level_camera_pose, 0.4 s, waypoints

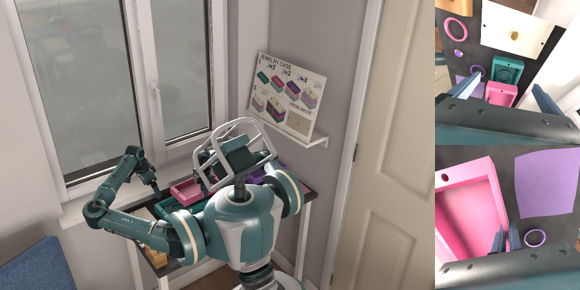R -87 1152 1459, 0 100 -1, 59 0 -81, 8. L -309 1048 1367, 20 97 15, -60 0 80, 110. Base. Camera 1240, -1 52 85, 100 2 0
R478788615500600499559500419008 L423762592520597515440500580110 B500500500

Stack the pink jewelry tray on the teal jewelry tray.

R469788609499600499560500420000
